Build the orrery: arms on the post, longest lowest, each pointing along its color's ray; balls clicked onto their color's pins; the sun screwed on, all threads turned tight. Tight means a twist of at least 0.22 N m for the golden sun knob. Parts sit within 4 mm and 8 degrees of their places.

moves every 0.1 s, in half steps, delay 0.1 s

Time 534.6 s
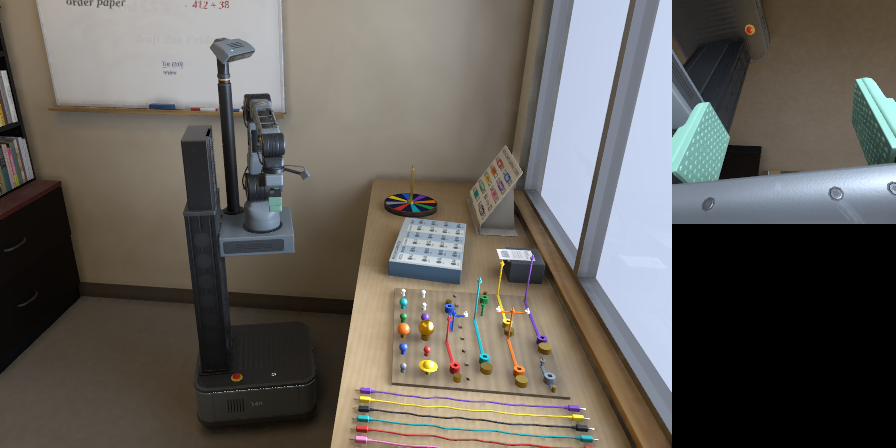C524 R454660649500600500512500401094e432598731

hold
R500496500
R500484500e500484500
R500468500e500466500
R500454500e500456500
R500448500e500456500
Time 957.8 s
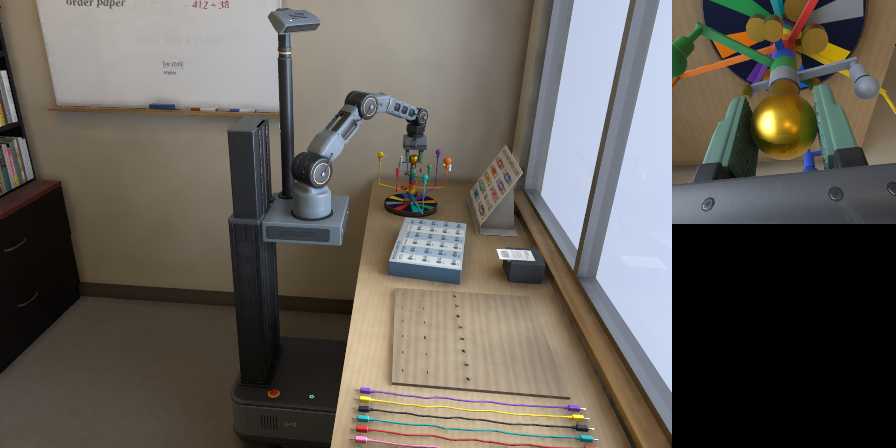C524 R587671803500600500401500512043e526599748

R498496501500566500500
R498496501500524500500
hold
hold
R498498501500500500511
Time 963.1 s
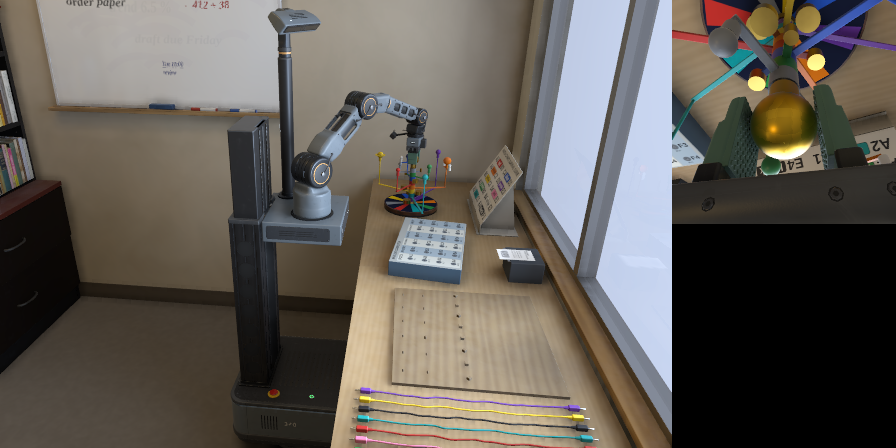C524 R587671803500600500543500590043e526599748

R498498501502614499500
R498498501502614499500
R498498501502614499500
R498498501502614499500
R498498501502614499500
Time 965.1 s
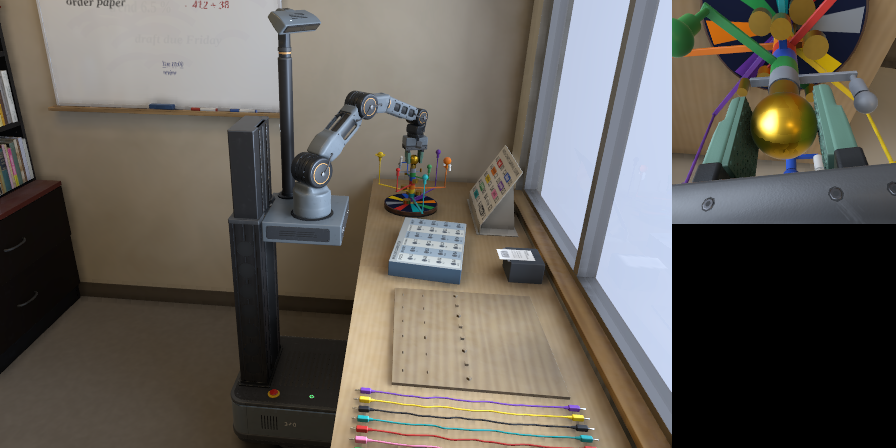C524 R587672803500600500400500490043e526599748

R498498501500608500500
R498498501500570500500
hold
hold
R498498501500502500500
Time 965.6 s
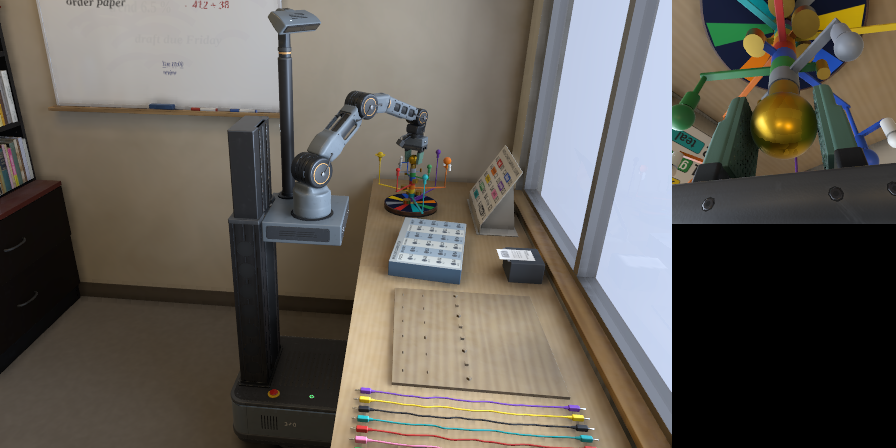C524 R587672803500600500418500558043e526599748

hold
hold
R498498501500500500511
R498498501500492500500
R498500501500454500500
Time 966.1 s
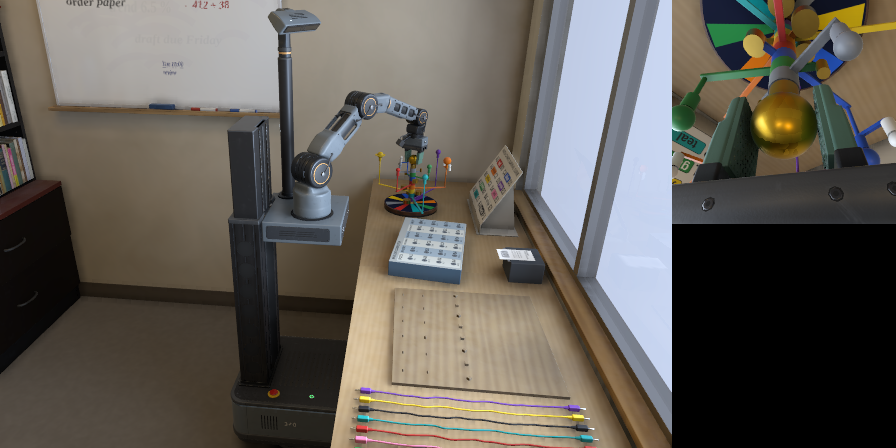C524 R587672803500600500418500558043e526599748

R498500501500412500500
R498500501500390500500
R500500500500388500500
R502498499500388500500
R502498499500386500500
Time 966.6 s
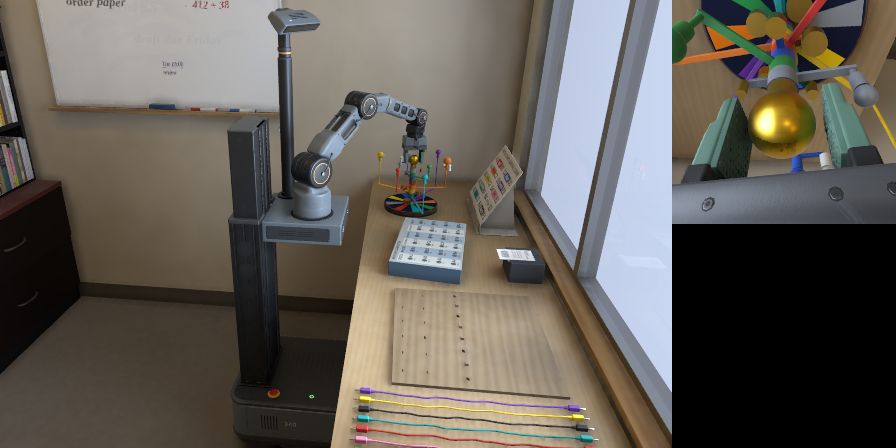C524 R587672803500600500403500478054e526599748

R500500500500386500500
R499500498500386500500
R499500498500388500500
R500500500500390500500
R500500500500386500500
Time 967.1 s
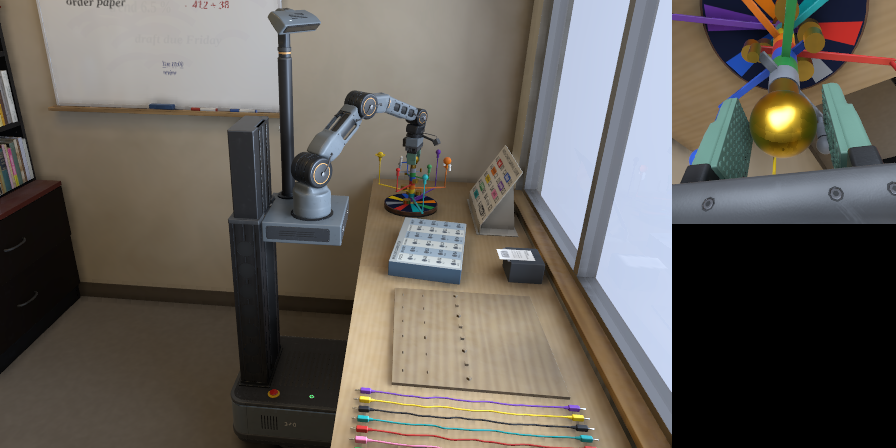C524 R586672803500600500470500405054e526599748

R500500500500386500500
R500498500500388500500
R500498500500386500500
R500500500499388498500
R500500500499388498500
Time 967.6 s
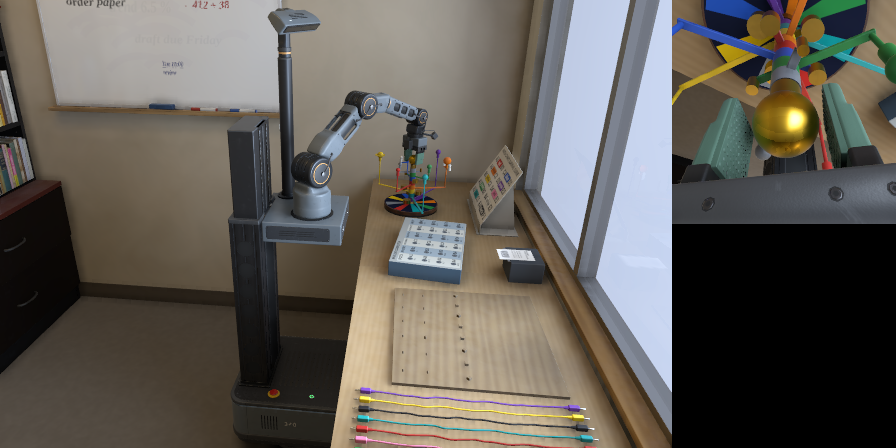C524 R587671803500600500568500426054e526599748

R500500500500388500500
R502500499500394500500
R502500499500432500500
hold
hold
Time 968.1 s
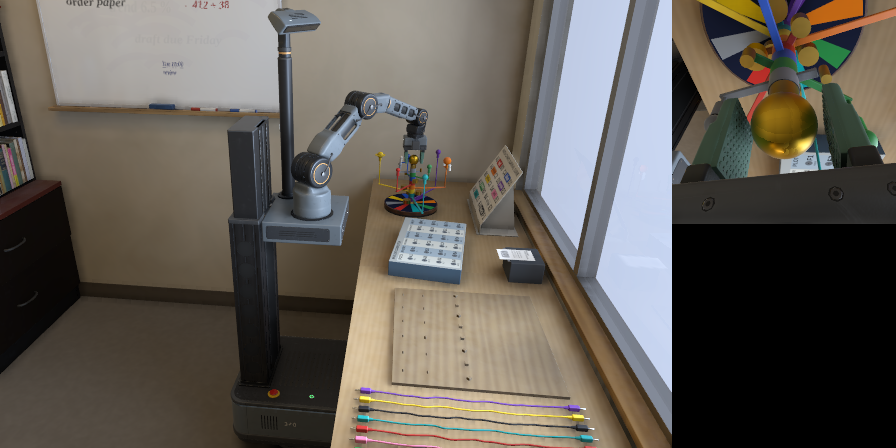C524 R587672803500600500600500499054e526599748

R500500500500500500483
hold
hold
hold
hold
hold
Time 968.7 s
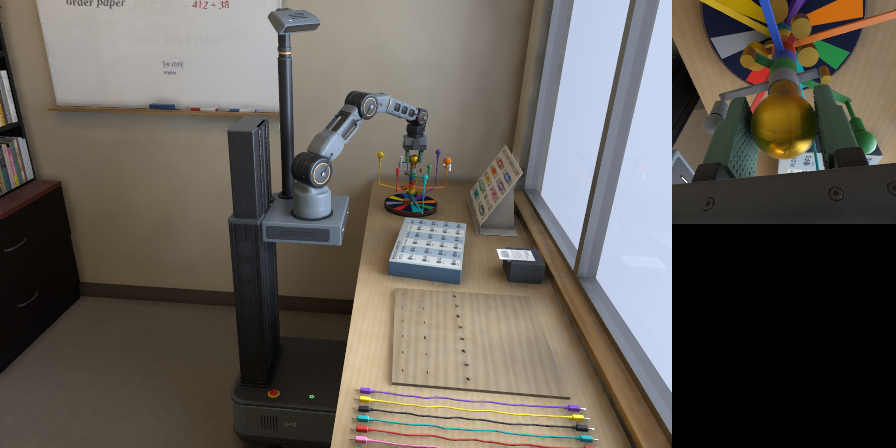C524 R587672803500600500600500499043e526599748

R499500498500508500500
R499500498500546500492
R499500498500588500500
R499500498500610500500
R497500500500614500500
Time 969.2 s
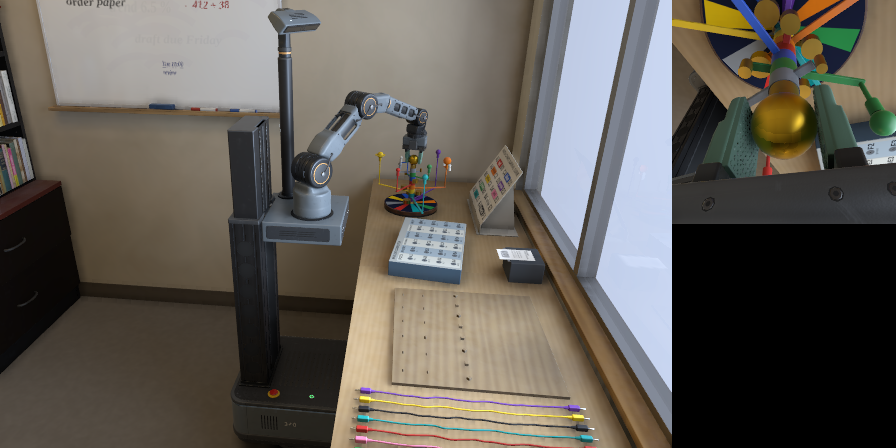C524 R587672803500600500591500458043e526599748

R497500500500616500500
R497500500500616500500
R497500500500614500500
R497500500500612500500
R497500500500614500500
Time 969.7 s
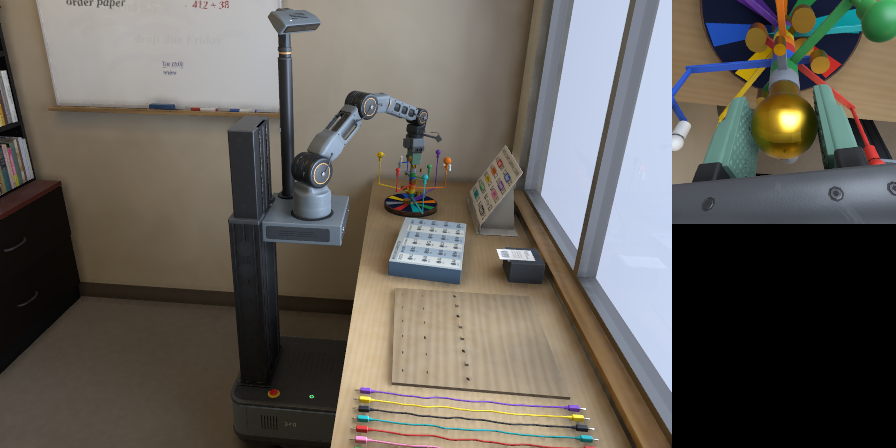C524 R587672803500600500509500400043e526599748

R497500500500614500500
R497500500500614500500
R498500501500616500500
R498500501502614499500
R498500501502614499500
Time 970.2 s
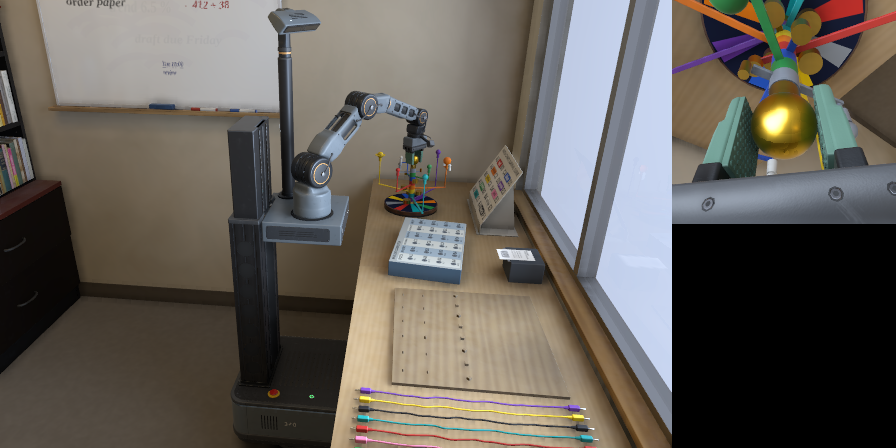C524 R587672803500600499419500442043e526599748

R498500501502614499500
R498498501502616499500
R498498501502616499500
R498498501502612499500
R498498501500572500500
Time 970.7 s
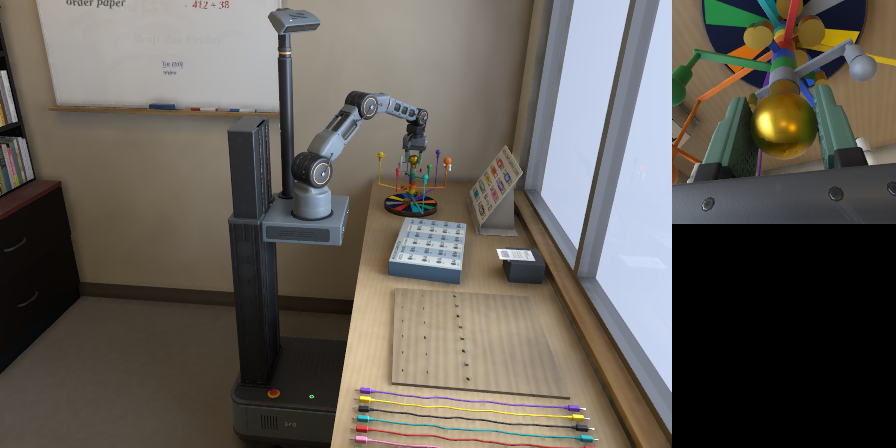C524 R587672803500600500408500539043e526599748

R498498501500528500500
hold
hold
R498498501500504500511
hold
hold
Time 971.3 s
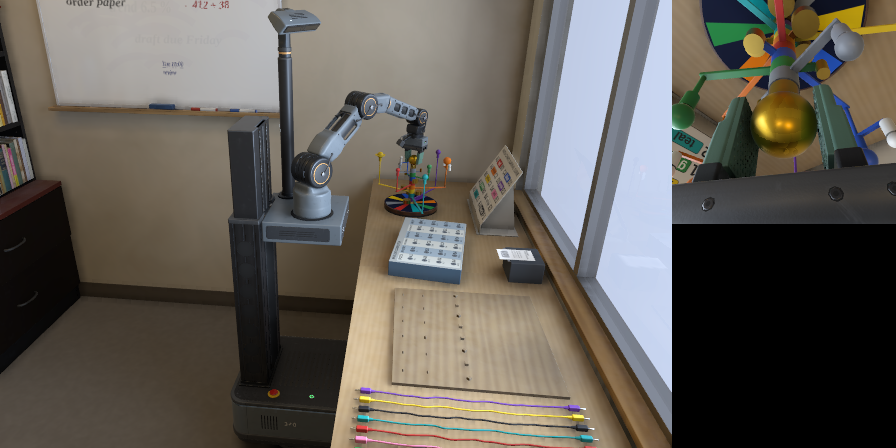C524 R587672803500600500418500557043e526599748

hold
hold
hold
R500486500
R500470500
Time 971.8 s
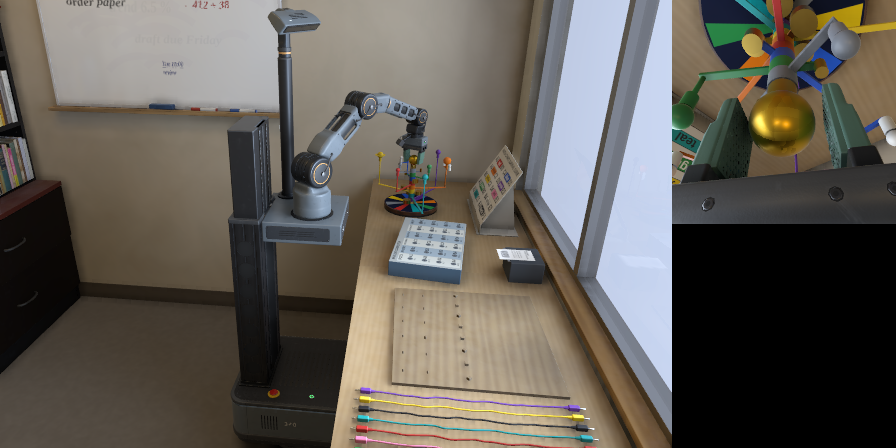C524 R587671803500600500419500558054e526599748

R499454498
R497444497500500500526
R489442491
R476444481
R456436467
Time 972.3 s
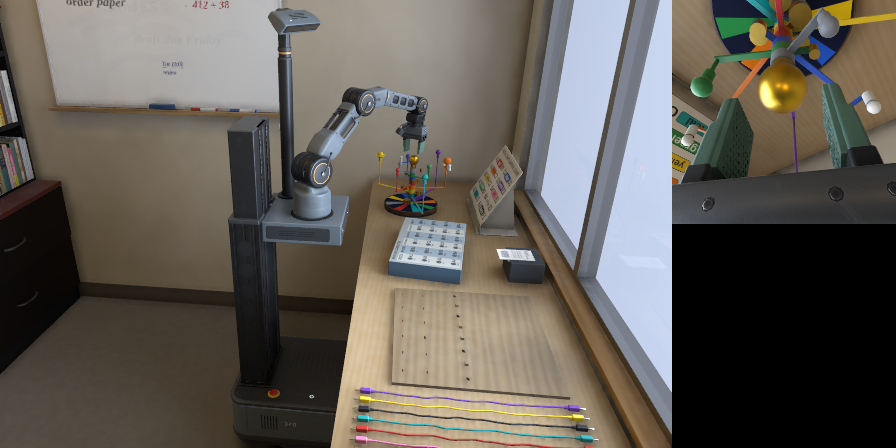C524 R585658802500600500419500558058e524595746

R441430455
R442436453
R447446456
R460464468
R473480481
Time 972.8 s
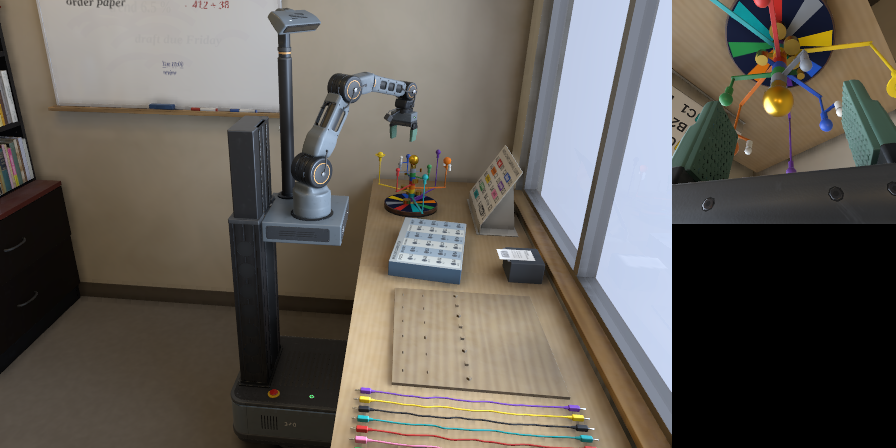C524 R571642791500600500419500558080e510581734

R488492492
hold
hold
hold
hold
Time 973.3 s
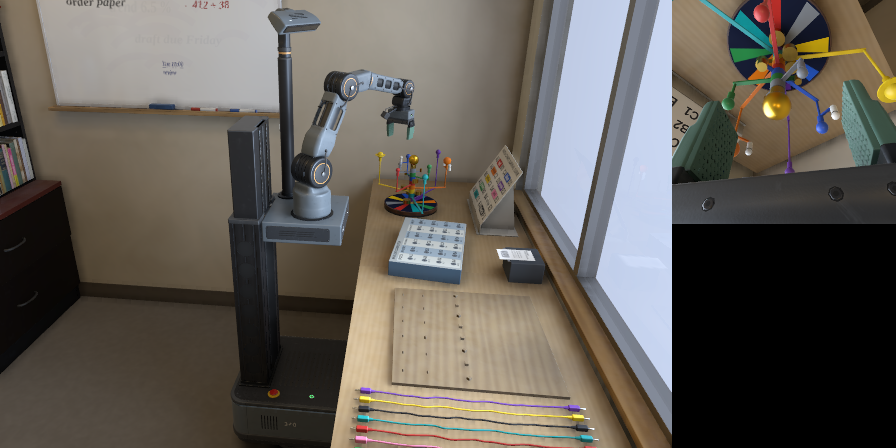C524 R569640789500600500419500558080e507579732

hold
hold
hold
hold
hold
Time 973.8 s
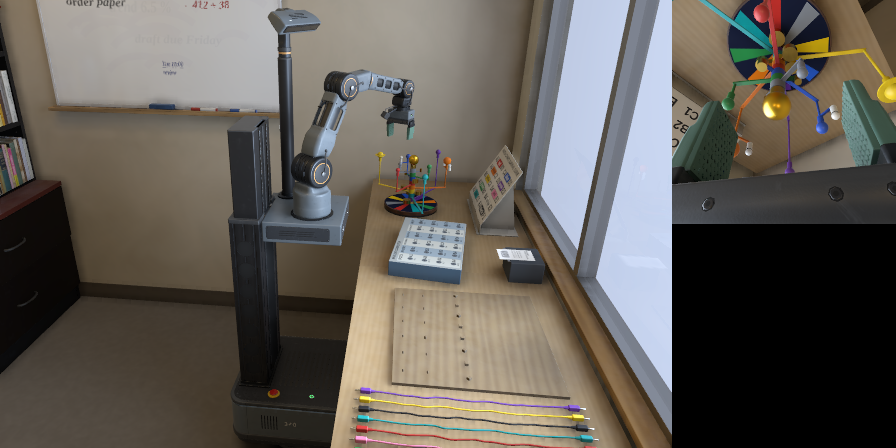C524 R569640789500600500419500558080e507579732

done
